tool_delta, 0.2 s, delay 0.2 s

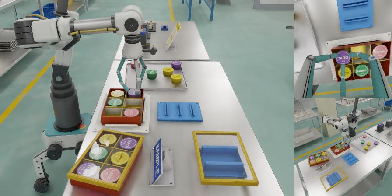R -56 536 999, 0 100 0, -65 0 -76, 41, tips 0 -26 199, 25 14 199, -23 13 199. Base. Camera 598, 0 50 87, 100 1 0

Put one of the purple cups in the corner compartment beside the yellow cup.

R499499506500500501485t500509498i486492496m514492496 B500500500
